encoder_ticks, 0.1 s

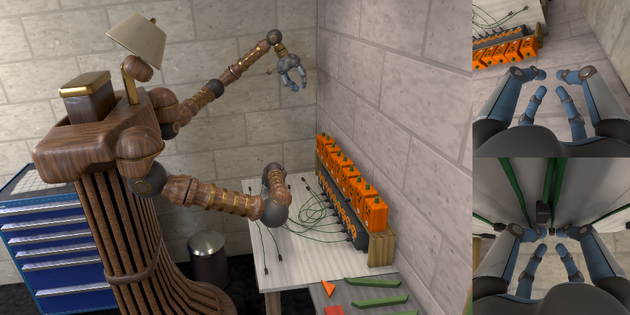R joints 5 65 -96 89 60 -34 -36, 587 384 30, 11 76 -64, -61 56 56, 33, tips 0 -26 178, 27 0 179, 0 27 179, -27 0 179. L joints 63 93 -54 80 85 -100 -43, 772 535 498, 42 -11 -90, -45 84 -31, 34, tips 0 27 179, 27 0 178, 0 -27 179, -27 0 179. Torso joints 310. Base. Camera 364 -1204 986, 2 90 -44, 99 -7 -10
2110,2784,961,3057,2725,1656,1635,33,0,-26,178,27,0,179,0,27,179,-27,0,179,2761,3108,1434,2958,3017,906,1564,34,0,27,179,27,0,178,0,-27,179,-27,0,179,310,0,0,2048

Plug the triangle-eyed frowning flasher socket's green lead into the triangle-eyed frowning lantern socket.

2107,2779,959,3050,2723,1660,1632,20,0,-20,179,21,0,179,0,21,179,-21,0,179,2761,3108,1434,2957,3017,907,1563,34,0,26,178,27,0,179,0,-27,179,-27,0,179,310,0,0,2048
